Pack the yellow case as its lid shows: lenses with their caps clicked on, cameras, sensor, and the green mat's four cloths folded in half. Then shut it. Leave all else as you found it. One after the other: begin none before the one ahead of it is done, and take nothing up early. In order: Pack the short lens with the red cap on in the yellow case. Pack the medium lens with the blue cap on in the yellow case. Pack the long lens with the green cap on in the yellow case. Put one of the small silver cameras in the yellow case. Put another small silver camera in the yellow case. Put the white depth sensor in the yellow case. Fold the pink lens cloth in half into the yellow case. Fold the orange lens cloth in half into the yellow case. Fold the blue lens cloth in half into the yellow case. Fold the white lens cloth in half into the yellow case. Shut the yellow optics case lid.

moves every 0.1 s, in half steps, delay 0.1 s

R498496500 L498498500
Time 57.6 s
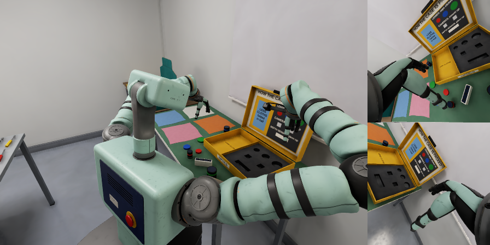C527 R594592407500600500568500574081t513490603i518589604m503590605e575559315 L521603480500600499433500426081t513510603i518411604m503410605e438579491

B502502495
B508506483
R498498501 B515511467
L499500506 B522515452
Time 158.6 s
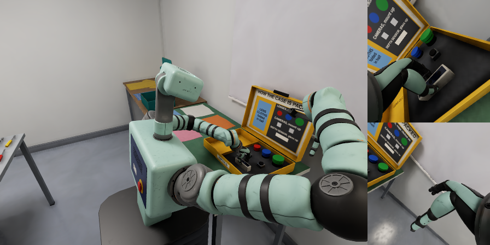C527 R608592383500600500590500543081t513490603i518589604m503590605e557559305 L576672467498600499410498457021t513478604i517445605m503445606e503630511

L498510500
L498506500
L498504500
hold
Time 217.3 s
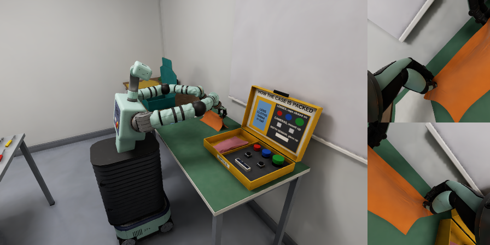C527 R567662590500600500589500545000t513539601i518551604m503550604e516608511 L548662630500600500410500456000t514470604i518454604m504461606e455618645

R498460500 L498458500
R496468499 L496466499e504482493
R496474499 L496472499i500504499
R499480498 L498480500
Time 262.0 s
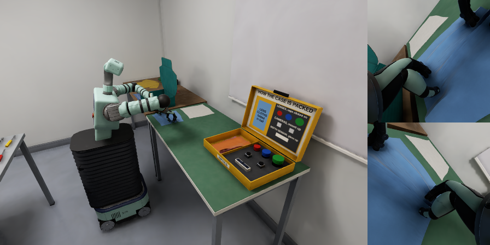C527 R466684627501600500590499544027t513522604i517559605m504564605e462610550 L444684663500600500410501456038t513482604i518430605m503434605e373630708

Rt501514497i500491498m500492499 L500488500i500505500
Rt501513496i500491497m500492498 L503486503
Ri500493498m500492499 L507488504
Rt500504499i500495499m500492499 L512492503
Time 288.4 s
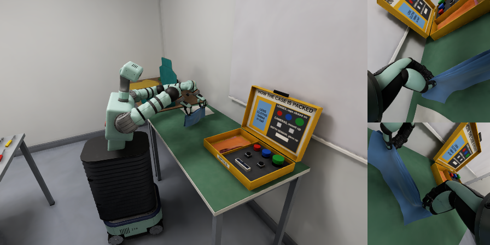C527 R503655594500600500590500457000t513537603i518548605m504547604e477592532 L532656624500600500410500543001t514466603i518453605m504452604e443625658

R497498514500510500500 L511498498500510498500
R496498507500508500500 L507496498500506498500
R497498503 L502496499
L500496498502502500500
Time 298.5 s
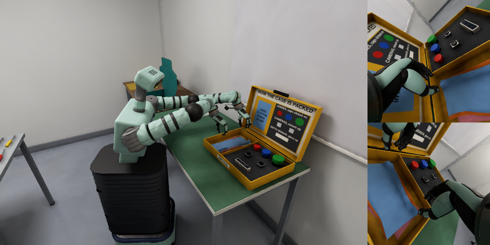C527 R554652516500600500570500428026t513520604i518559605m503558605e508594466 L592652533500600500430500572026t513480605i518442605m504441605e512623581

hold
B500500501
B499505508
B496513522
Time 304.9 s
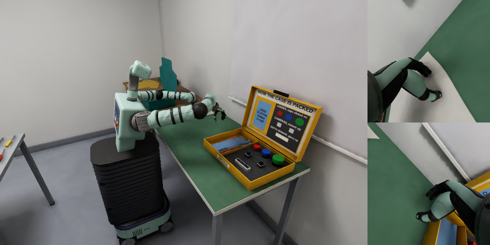C527 R560659576499600501591500542046t513510604i518569605m503568605e517604494 L532685658500600500409500458050t513492604i518430605m503430605e437637662

Lm500499501
hold
L499502498
L499502496
L500502492
L503502488
L504502483500500500500
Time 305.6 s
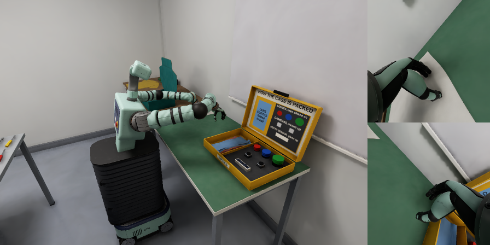C527 R560659576499600500591500542046t513510604i518569605m503568605e517604494 L533685658500600500409500458050t512492605i518429605m503430605e438637661

L508502477m501498500
L509502473
L508502475
L508502475t505499500
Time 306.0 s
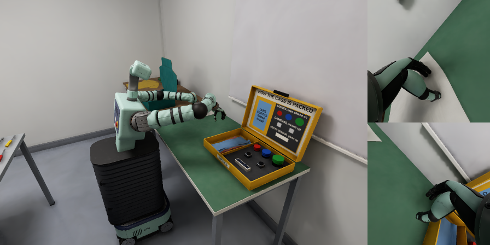C527 R560659576499600500591500542046t513510604i518569605m503568605e517604494 L534685654500600500409500458051t510492604i518429605m503429605e439637660

L508502475
L508502475t506499500i500501500
L508502475e517498488
L508502475m501500500
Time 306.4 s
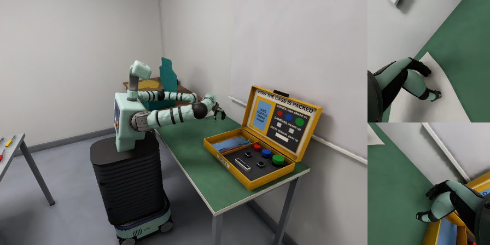C527 R560659576500600500591500542046t513510604i518569605m503568605e517604494 L536685650500600500409500458050t511492604i517429605m503428605e442637658

L508502475t505500501
L509502473
L508502475t506500501i501500500
L508502477t507500500
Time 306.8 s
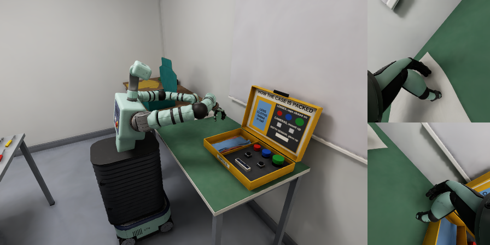C527 R560659576500600500591500542046t513510604i518569605m503568605e517604494 L538685646500600500409500458050t511492605i517430605m504429605e444637656

L507502479t505500500i500501500
L504502484t502496500i500503500m500502500
L501502488t501491500i500506500m500503500
L500502490
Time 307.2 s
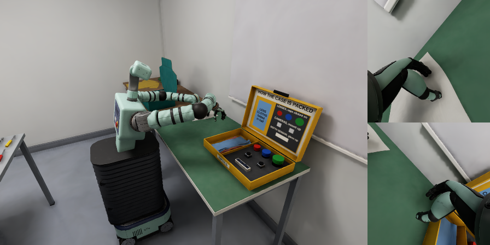C527 R560659576499600500591500542046t513510604i518569605m503568605e517604494 L539685643500600500409500458049t511492605i518431605m504430605e446637654

Lt503493500m500503500
Lt503495500
Lt503496500
Lt503497500
L499502496t503498500i500501500
L499502494
L503502488t503498500
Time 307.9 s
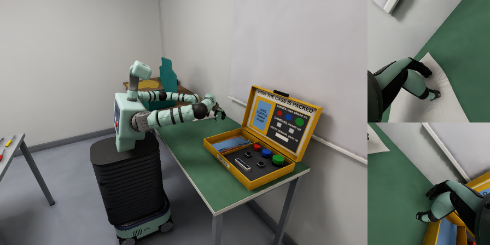C527 R560659576499600500591500542046t513510604i518569605m503568605e517604494 L540685642500600500409500458044t510490605i517434605m504433605e447637654

L506502483t503499500
L507502479500498500500
L509502473t503499500
L511502470
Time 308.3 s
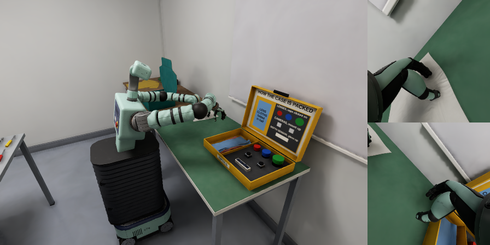C527 R560659576500600500591500542046t513510604i518569605m503568605e517604494 L541685639500600500410500457043t510489604i517435605m504433605e449637651

L512502468500498500500m500501500
L512502466
L512502468
L512502468498498500500
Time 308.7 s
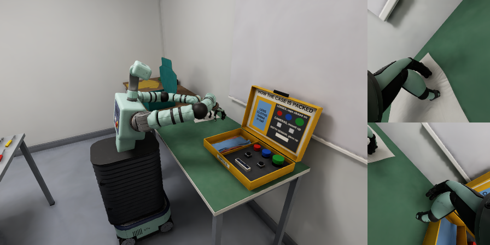C527 R560659576500600500591500542046t513510604i518569605m503568605e517604494 L544685634500600501410500456042t510489604i517435605m504434605e451637648

L512502468
L512502466t503499500
L512502466500498500500
L512500466
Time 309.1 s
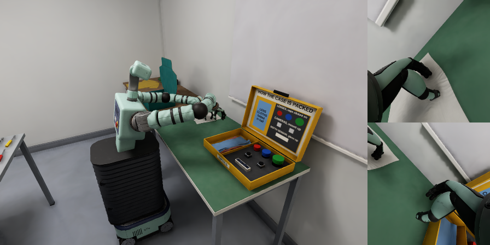C527 R560659576500600500591500542046t513510604i518569605m503568605e517604494 L547685627500600500411500454041t510488604i517435605m504434605e456637642

L510500467
L511500470500500500500i501501500
L512500468500498500500
R498498500 L510500469
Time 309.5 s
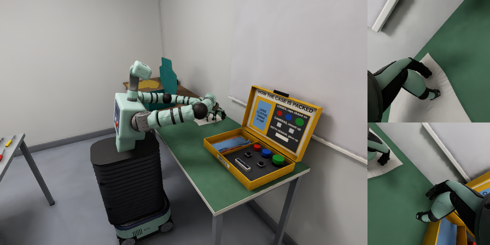C527 R560659576499600500591500542046t513510604i518569605m503568605e517604494 L550685622500600500412500453041t511488604i517435605m504434605e458637638

L510500469
L509500471500498500500
L508500477
L504500483
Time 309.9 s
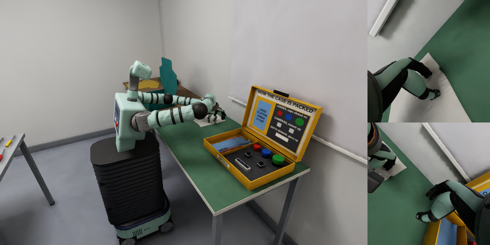C527 R560660576499600500591500542046t513510604i518569605m503568605e517604494 L552685616500600500412500452041t511488604i517436605m504434605e461637633

L501500488
L500500492
hold
hold
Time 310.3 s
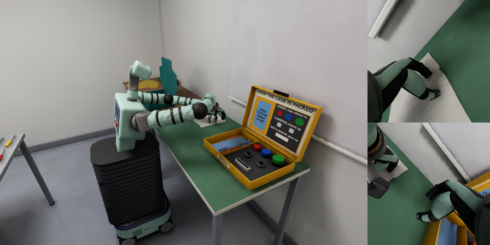C527 R560659576499600501591500542046t513510604i518569605m503568605e517604494 L553685615500600500412500452040t511488604i517436605m504434605e462637630

hold
R500500502 L497496497
R500504508 L497488497t502501500i500498500m500499500
R498506516 L496476501500502500500t501502500i500496500m500498500
R494506523 L492468506i500496500m500497500e500482510
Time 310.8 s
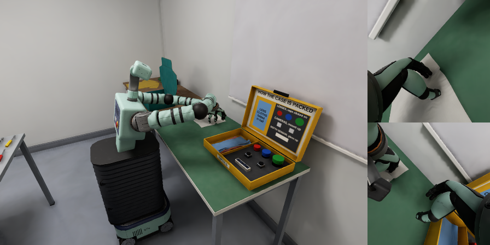C527 R560661578499600501591500542046t513510604i518569605m503568605e517605496 L553683615500600501412500452042t512489604i517434605m504433605e462636631

R490508535 L487466518498502500500
R488510542 L482470533500502500500
R486510548 L477480546500504500500
R488510551 L473488551
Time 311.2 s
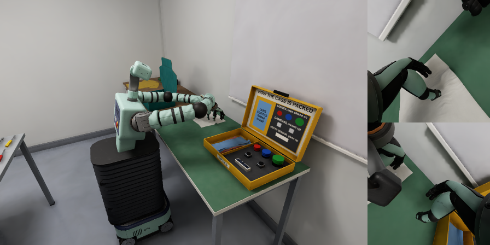C527 R558664586499600500591501542046t513510604i518569605m503568605e517607505 L550677621500600500411500454046t512490604i518432605m504431605e459633639

R488512551 L471488553
R488512551 L470488555500502500500
R486512550 L472488555
R486510550 L473488553500502500500
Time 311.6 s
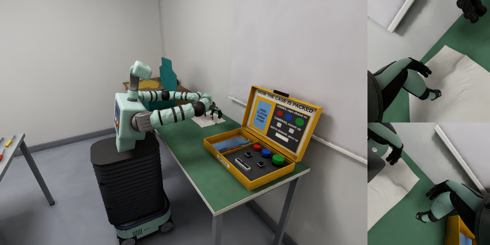C527 R556667598499600500591501542046t513510604i518569605m503568605e515610516 L545675633501600500411501455046t512490604i518432605m504431605e452633649

R488510549500500498500 L473488553
R488512549 L473488553500502502500
R489512547 L473488551
R490510543 L476490550500502500500e475492525
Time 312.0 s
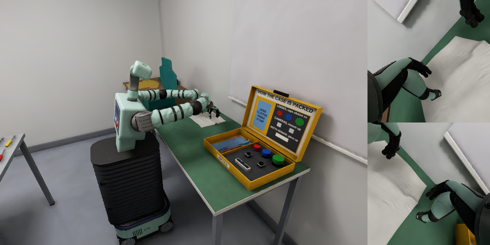C527 R554670609499600500591501542046t513510604i518569605m503568605e511613528 L539673645500600500410500457046t512490604i518432605m504431605e446633656

R490506535 L477490542
R491504527 L482490533500502500500
R494502517 L487492521
R496502509 L493494513
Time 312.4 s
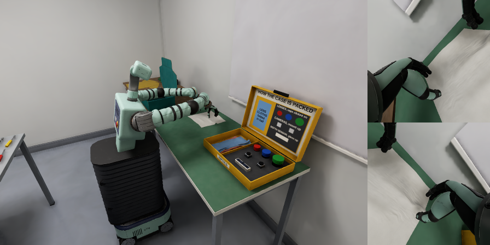C527 R553672616500600500591500542046t513510604i518569605m503568605e507616536 L535672653500600500409500458046t512490604i518432605m504431605e441631661

R497500503
L499496498
hold
R497496495
hold
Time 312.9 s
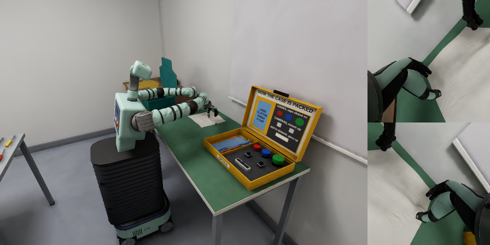C527 R553672617500600500591500542046t513510604i518569605m503568605e506617536 L535672654500600500409500458046t512490604i518432605m504431605e440631661

L499498498
R501502496 L499504498
R503510497 L498510500
R500518498 L498518500
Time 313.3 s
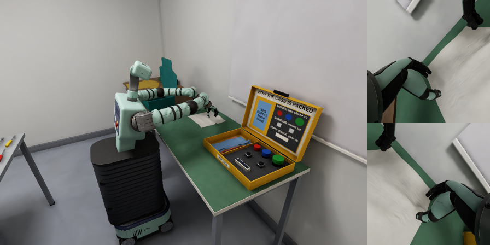C527 R553673617500600500591500542046t513510604i518569605m503568605e506618537 L535673654500600500409500458046t512490604i518432605m504431605e440632661

R499524498 L499524498
R497528495 L499526498
R497526495 L497526497
R497524495 L497524497
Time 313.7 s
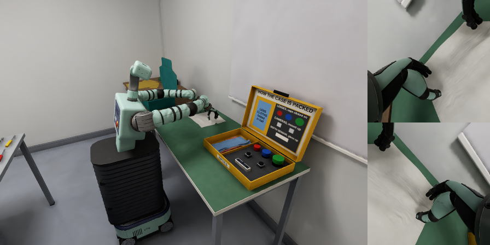C527 R553679617500600500591500542046t513510604i518569605m503568605e505621538 L535679654500600500409500458046t512490604i518432605m504431605e440635660

R497522495 L499522498
R497516497 L499516498
R497510497 L499510498
R497506495 L499506498
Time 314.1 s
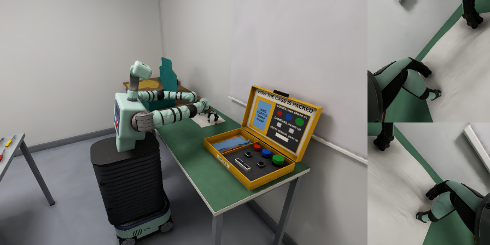C527 R553684617500600500591500542046t513510604i518569605m503568605e505624538 L535684654500600500409500458046t512490604i518432605m504431605e440637660

R499504496 L499502498
hold
L499502498
hold
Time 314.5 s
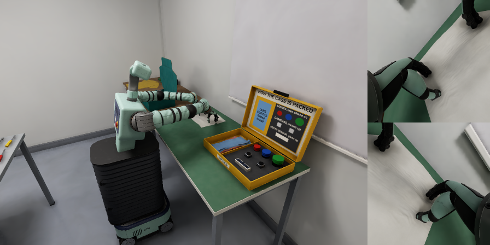C527 R553684617500600500591500542046t513510604i518568605m503568605e504624539 L535685654500600500409500458046t512489604i518431605m504431605e440638659

Lm500501500
Rm500501501 Lt501502501
hold
Rt500504500i500497500m500498500 Lt501498500i500503500m500503500
R499502496t500509500i500492500m500492500 Lt500492500i500508500m500508500
Rt500512500i500488500m500488500 Lt500489500i500512500m500512500
R499500496t500509500i500491500m500491500 Lt501498500i500501500m500501500
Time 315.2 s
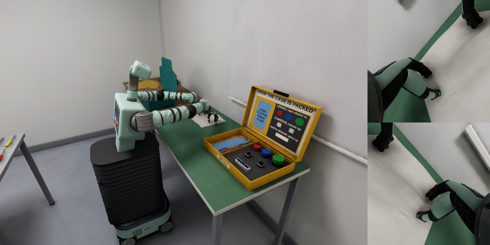C527 R553684617500600500591499542040t513513605i518565606m503565605e504624539 L535685654500600500409500458040t512488605i518436605m504435605e440638659

Rt500505499i500496499m500499499 Lt501492499i500502500m500500499
R499502498t500509498i499492498m500499499 L502502500t501486498i500505499m500501499
Rt501510498i499491498m500497499 Lt502485498i500506499
Rm500497500 Lm500503500
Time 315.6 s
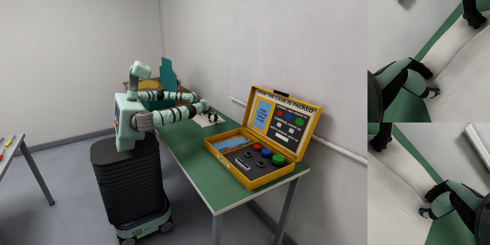C527 R554684617500600500591500542024t513523603i518560605m503559604e504625539 L535685654500600500409500458031t512483604i518441605m504439604e441638659

Rt500505499i500493499m500498500 Lt501489498i500505499m500503500
R499500498t500504499i500494499m500498500 Lt501490498m500503500
Rm500498500 Lt501491498i500503499m500503500
Ri500495499m500498500 L502500500i500503500m500503500
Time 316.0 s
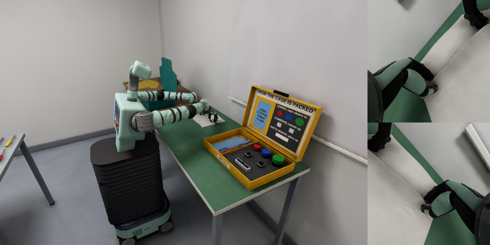C527 R554684617500600500591500542013t514530602i517555604m504556604e504625539 L535685654500600500409500458018t513475603i518446604m504442604e441638659

Rt500502500m500498500 Lt500495499i500503500m500503500
R497498495i500495499m500498500 Li500502500m500502500
Ri500497500 Lt500497500i500502500m500502500
Rt500500501 Lt500499500
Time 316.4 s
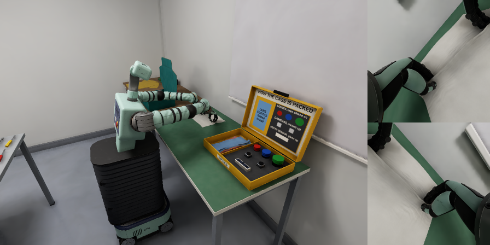C527 R554684617500600500591500542008t514532602i517550604m504554604e504625539 L536685655500600500409500458009t513468602i518449604m504445604e441638659

Rt499498501i500501501 Lt500500501
Rt499497501 Lt500502501i500501500
Rt499497501m500499501 L497500497t500503501i500500501
Rt500497501i500502501 Lt500504501m500501501
Rt500497501 Li500499500
hold
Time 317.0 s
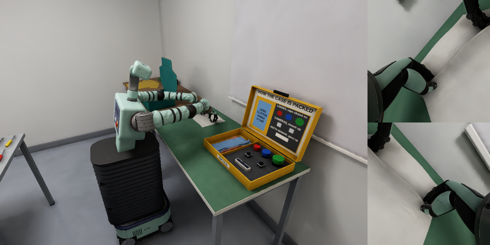C527 R554684617500600500591500542012t513528604i517551605m504554605e504624539 L536685655501600500409501458011t513471603i518448605m504446605e441638659

Rm500499500
Rt500503500i500498500m500498500 Lt500498500i500502500m500501500
R497500497t500507498i500496499m500496499 Lt500494498i500504499m500503499
R495500497t501509497i500494498m500495499 L499500498t500492498i500506499
Rt501508497
R493498494i500497499 L497498497
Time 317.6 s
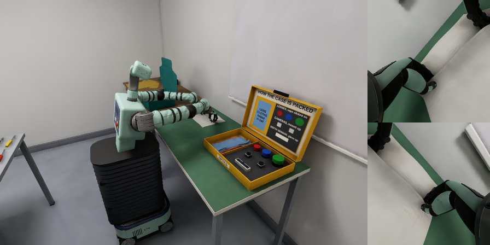C527 R554684617500600500591500542003t513534602i517547604m503552605e504624539 L536685655500600500409500458004t513466602i518450604m504449604e441638659

Rt500503499 Li500504499m500502500
Rm500497499 Lt500498500i500504499m500502500
hold
Li499505499m500502500
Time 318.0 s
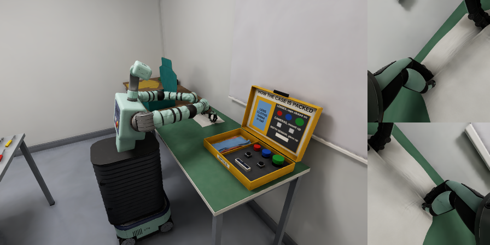C527 R553684617500600500591500542002t513534602i518547604m503551604e504624538 L536685655500600500409500458001t513465602i518451604m504451604e441638659

Lt500497499
hold
Lt501496499i500505498m500502499
hold
Li500505498
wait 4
R498498493
hold
Ri500497499
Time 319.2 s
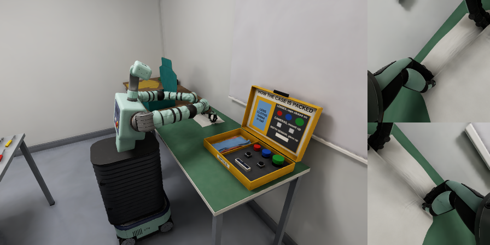C527 R553684616500600500591500542001t513534602i518547604m503550604e505624538 L536685655500600500409500458000t513465602i518452605m504452604e441638659

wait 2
R497494495 L499496498
R497490495 L499492498
R499482498 L499484498
R499474498 L499474498
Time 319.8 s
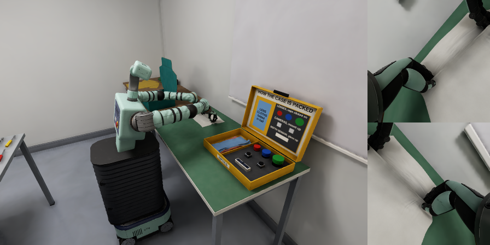C527 R553684616500600500591500542001t514534602i518547604m503550604e505624538 L536685655500600500409500458000t513465602i518452605m504452604e441637659

R497468495 L497466497
R497462495 L497462497
R497460495 L499458498
R497458497 L499454498
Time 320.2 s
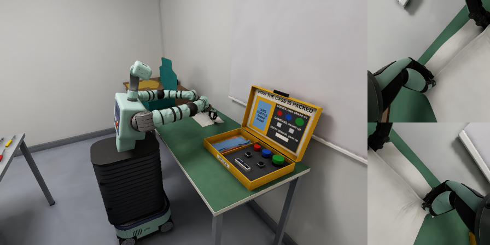C527 R553678616500600500591500542001t514534602i518547604m503549604e506620537 L536679655500600500409500458000t513465603i518452604m504452604e441635660

R497456497 L499454498
R497456495 L499456498
R499456496 L499456498
R499456498 L497456497
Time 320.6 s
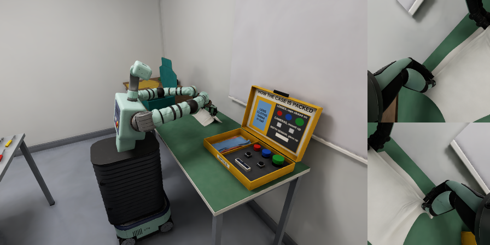C527 R553669616500600500591500542001t513534602i518547604m503549604e506614536 L536669655500600500409500458000t513465603i518452604m504452604e441630660

R497456497 L497454497
R497458495 L499454498
R499458496 L499458498
R499460496 L499460498
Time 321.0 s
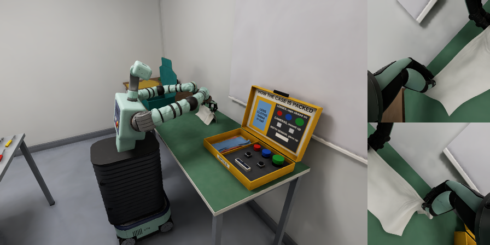C527 R553660617500600500591500542001t513534602i518547604m503549604e506609536 L536660655500600500409500458000t513465603i518452604m504452604e441626661

R497466497t500504499 L499466498e507480496
R497474497 L499472498
R499480496 L499480498
R499486496m500498500 L499486498
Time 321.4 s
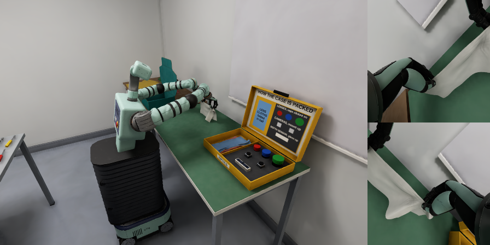C527 R553653617500600500591500542001t513535602i518547604m503549604e505605536 L536653655500600500409500458000t513465603i518453604m504452604e442621661

hold
hold
Ri500496499
L497496497
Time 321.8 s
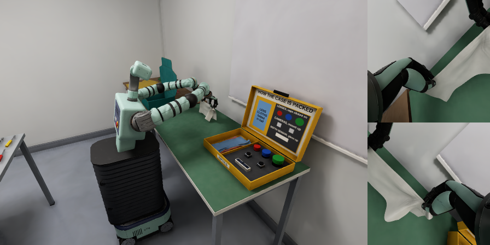C527 R553652616500600500591500542000t513535602i518547604m503548604e505605536 L536652655500600500409500458000t513465603i518453604m504452604e442621661

Rt500504499
Rt500505499m500498499
Ri499496499
hold
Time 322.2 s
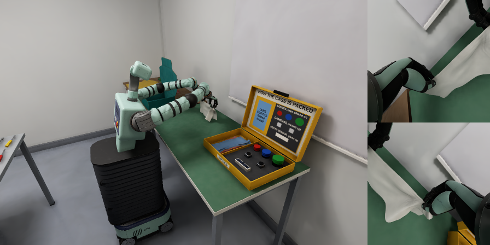C527 R553652616500600500591500542000t513535603i518547604m503548604e505605536 L536652655500600500409500458000t513465603i518453604m504452604e442621661

Rt500505498
Ri500495498m500498499 L499496498
Rt501506498
hold
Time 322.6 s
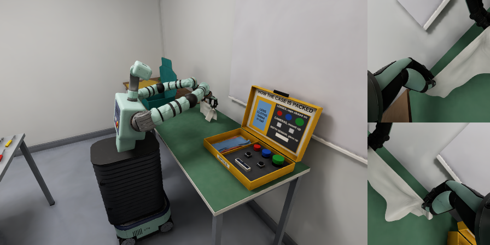C527 R553652616500600500591500542000t513535603i517547605m503548604e505605536 L536652655500600500409500458000t513465603i518453604m504452604e442621661

hold
hold
hold
hold
